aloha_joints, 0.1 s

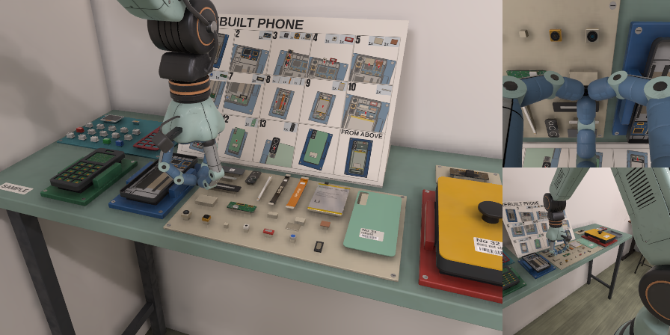R joints 1 20 104 0 46 -66, 459 -11 45, 0 0 -100, 43 90 0, 6, tips 0 -11 132, 9 5 133, -9 5 133. Torso joints 211. Camera -39 -345 397, 79 38 -48, 42 -91 -2
[0.023, 0.341, 1.813, 0.006, 0.809, -1.149, 0.04, 0.000, -0.011, 0.132, 0.009, 0.005, 0.133, -0.009, 0.005, 0.133, 0.211]

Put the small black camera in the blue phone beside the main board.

[-0.068, 0.395, 1.718, -0.010, 0.849, -1.050, 0.02, 0.000, -0.010, 0.131, 0.008, 0.005, 0.132, -0.008, 0.005, 0.132, 0.211]
